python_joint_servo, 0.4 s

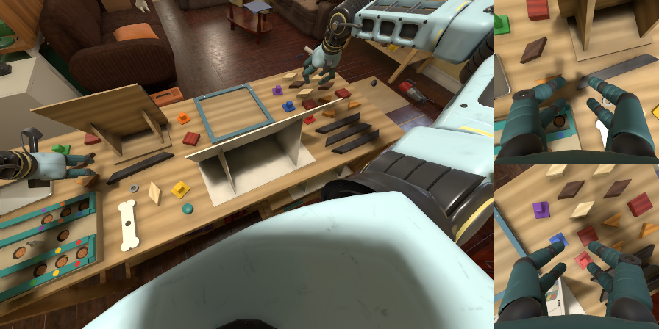R joints -33 109 22 88 -88 63 -46, 511 -534 172, 28 -19 -94, -56 -83 0, 33, tips 19 -25 131, 19 24 131, -19 24 131, -19 -24 131. L joints 104 69 -114 106 -97 54 -69, 542 300 121, 40 -13 -90, -31 -95 0, 32, tips 19 24 131, 19 -23 131, -19 -24 131, -19 24 131. Torso joints 776. Base. Camera 111 -32 558, 43 -23 -88, -47 -88 0
right.servo_j([-0.571, 1.904, 0.377, 1.542, -1.530, 1.106, -0.796])
right.gripper.move(0.033)
right.move_thumb(0.019, -0.025, 0.131)
right.move_index(0.019, 0.024, 0.131)
right.move_middle(-0.019, 0.024, 0.131)
right.move_ring(-0.019, -0.024, 0.131)
left.servo_j([1.817, 1.198, -1.991, 1.847, -1.697, 0.946, -1.197])
left.gripper.move(0.032)
left.move_thumb(0.019, 0.024, 0.131)
left.move_index(0.019, -0.023, 0.131)
left.move_middle(-0.019, -0.024, 0.131)
left.move_ring(-0.019, 0.024, 0.131)
torso.move(0.776)
base.move(0.000, 0.000, 0.000)

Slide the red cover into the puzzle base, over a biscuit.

right.servo_j([-0.638, 1.685, 0.321, 1.544, -1.448, 0.903, -1.610])
left.servo_j([1.816, 1.197, -1.991, 1.846, -1.697, 0.946, -1.197])
left.move_thumb(0.019, 0.025, 0.131)
left.move_middle(-0.019, -0.025, 0.131)
left.move_ring(-0.019, 0.025, 0.131)
